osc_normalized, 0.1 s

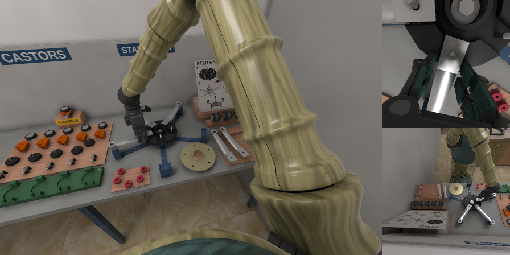R 745 -29 72, 0 0 -100, -99 -14 0, 44. Base. Head -24 42. Camera 127 -34 624, 68 -30 -66, -40 -91 0

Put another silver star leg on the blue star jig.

[0.001, 0.000, 0.032, 0.000, 0.000, 0.000, 0.10, 0.000, 0.000, 0.000, 0.000, 0.000]
